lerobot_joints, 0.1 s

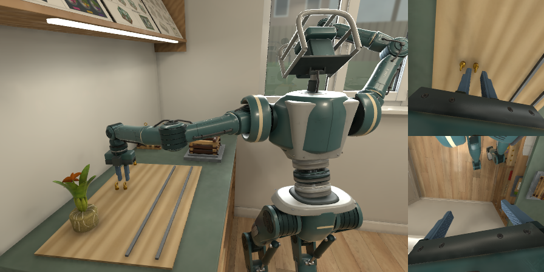R joints 161 39 -113 98 -34 109 -123, 302 -183 457, 0 0 -100, 0 100 0, 110. L joints 94 116 -100 70 -89 84 -56, 123 744 64, 0 0 -100, -17 -99 1, 22. Torso joints 383. Base. Camera -757 493 550, 94 -10 -34, -12 -99 -2
{"right_j1.pos": 160.8, "right_j2.pos": 39.1, "right_j3.pos": -112.7, "right_j4.pos": 97.8, "right_j5.pos": -34.3, "right_j6.pos": 108.7, "right_j7.pos": -123.1, "right_grip.pos": 100, "left_j1.pos": 93.5, "left_j2.pos": 116.0, "left_j3.pos": -99.8, "left_j4.pos": 69.7, "left_j5.pos": -89.0, "left_j6.pos": 83.5, "left_j7.pos": -56.0, "left_grip.pos": 20, "t1.pos": 383.2, "forward.pos": 0.0, "left.pos": 0.0, "turn_left.pos": 0.0}

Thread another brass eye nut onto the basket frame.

{"right_j1.pos": 160.8, "right_j2.pos": 39.1, "right_j3.pos": -112.7, "right_j4.pos": 97.7, "right_j5.pos": -34.3, "right_j6.pos": 108.7, "right_j7.pos": -123.1, "right_grip.pos": 100, "left_j1.pos": 94.9, "left_j2.pos": 115.7, "left_j3.pos": -104.6, "left_j4.pos": 69.0, "left_j5.pos": -88.1, "left_j6.pos": 79.6, "left_j7.pos": -56.1, "left_grip.pos": 20, "t1.pos": 383.1, "forward.pos": 0.2, "left.pos": 0.0, "turn_left.pos": 0.0}
